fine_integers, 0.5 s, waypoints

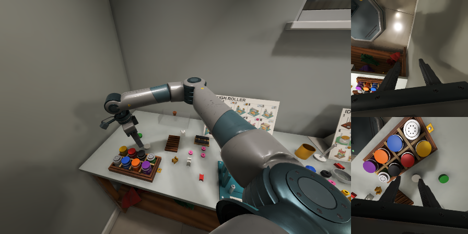R 607 -149 116, -3 -20 -98, 100 -9 -1, 54. L 435 407 269, 23 -13 -96, 50 87 0, 58. Base. Head -36 36. Camera 125 -49 610, 65 -48 -59, -59 -81 0
60699,-14878,11609,22184,20193,-2400,5372,43528,40739,26887,7465,27839,-945,5753,0,0,0,-6268,6272

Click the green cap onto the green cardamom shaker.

73046,-18517,10220,22956,20863,-756,5372,43556,40721,26879,7468,27840,-947,5753,1,5,2,-6245,6274
